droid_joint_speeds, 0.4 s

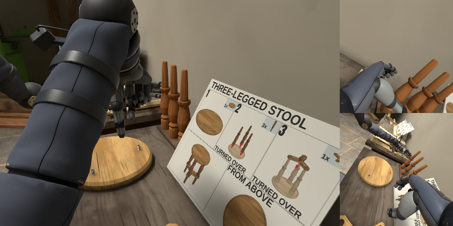R joints 23 44 -6 130 76 -96 -12, 405 -205 242, 0 0 -100, 50 87 0, 60, tips 15 9 124, 24 84 126, 6 84 125, -10 40 66, -22 39 60. L joints 31 16 2 54 104 -52 -15, 693 207 149, 21 -97 -13, -97 -19 -13, 96, tips 17 31 114, 21 -91 125, 4 -91 125, -12 -92 121, -27 -90 109. Torso joints 697. Base. Camera 260 -635 437, 47 80 -37, 86 -51 -2

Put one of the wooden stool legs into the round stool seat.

[0.00, 0.00, 0.00, 0.00, 0.00, 0.00, 0.00, 0.37, 0.000, 0.000, 0.000, 0.000, 0.000, 0.000, 0.000, 0.000, 0.000, 0.000, 0.000, 0.000, 0.000, 0.000, 0.000, 0.02, -0.16, -0.06, 0.00, -0.08, 0.14, -0.02, 0.00, 0.000, 0.000, 0.000, 0.000, 0.000, 0.000, 0.000, 0.000, 0.000, 0.000, 0.000, 0.000, 0.000, 0.000, 0.000, 0.000, 0.000, 0.000, 0.000]
